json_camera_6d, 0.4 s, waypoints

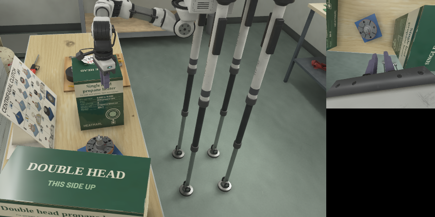R -229 -99 1195, -7 77 64, -51 -58 64, 19. Base. Camera 1035, 6 -77 -64
{"arm": {"position": [-0.229, -0.099, 1.195], "rotation": [-0.859, 0.276, -0.432, -0.507, -0.578, 0.640], "gripper": 0.019}, "base": [0.000, 0.000, 0.000]}

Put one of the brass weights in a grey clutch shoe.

{"arm": {"position": [-0.247, -0.207, 1.300], "rotation": [-0.905, 0.219, -0.364, -0.419, -0.600, 0.681], "gripper": 0.019}, "base": [0.000, 0.000, 0.000]}
